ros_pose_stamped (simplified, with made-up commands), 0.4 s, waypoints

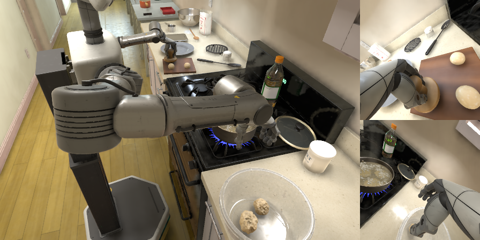R 410 -511 1190, 0 0 -100, 100 -6 0, 77, tips 11 4 134, 25 98 136, 6 98 135, -11 98 131. L 572 569 1002, 0 0 -100, -97 -24 0, 24, tips 15 -28 134, 25 -67 136, 6 -70 136, -11 -62 131. Base. Camera -5 -901 1701, 31 71 -63, 91 -40 0
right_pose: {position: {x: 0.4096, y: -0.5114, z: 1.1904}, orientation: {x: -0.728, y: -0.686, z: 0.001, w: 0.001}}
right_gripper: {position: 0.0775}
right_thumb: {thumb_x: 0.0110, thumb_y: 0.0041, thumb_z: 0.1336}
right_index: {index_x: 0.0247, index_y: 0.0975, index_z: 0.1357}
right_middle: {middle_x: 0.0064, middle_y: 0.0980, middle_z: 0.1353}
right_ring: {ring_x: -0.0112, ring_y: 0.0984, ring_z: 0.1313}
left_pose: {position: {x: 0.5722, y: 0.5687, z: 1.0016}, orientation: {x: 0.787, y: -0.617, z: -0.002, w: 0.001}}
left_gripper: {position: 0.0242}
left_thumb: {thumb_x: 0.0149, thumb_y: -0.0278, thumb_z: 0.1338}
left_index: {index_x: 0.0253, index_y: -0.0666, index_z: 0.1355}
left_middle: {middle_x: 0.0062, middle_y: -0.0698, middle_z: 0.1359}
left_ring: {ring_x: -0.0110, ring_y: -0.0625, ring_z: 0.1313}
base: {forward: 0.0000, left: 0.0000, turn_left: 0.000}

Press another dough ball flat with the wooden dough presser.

right_pose: {position: {x: 0.4079, y: -0.5120, z: 1.1911}, orientation: {x: -0.728, y: -0.686, z: 0.000, w: 0.000}}
right_gripper: {position: 0.0769}
right_thumb: {thumb_x: 0.0112, thumb_y: 0.0046, thumb_z: 0.1343}
right_index: {index_x: 0.0247, index_y: 0.0975, index_z: 0.1358}
right_middle: {middle_x: 0.0064, middle_y: 0.0978, middle_z: 0.1353}
right_ring: {ring_x: -0.0112, ring_y: 0.0981, ring_z: 0.1313}
left_pose: {position: {x: 0.5474, y: 0.4977, z: 1.0396}, orientation: {x: 0.786, y: -0.618, z: -0.001, w: 0.001}}
left_gripper: {position: 0.0092}
left_thumb: {thumb_x: 0.0158, thumb_y: -0.0393, thumb_z: 0.1318}
left_index: {index_x: 0.0236, index_y: -0.0609, index_z: 0.1331}
left_middle: {middle_x: 0.0062, middle_y: -0.0644, middle_z: 0.1338}
base: {forward: 0.0001, left: -0.0001, turn_left: 0.000}
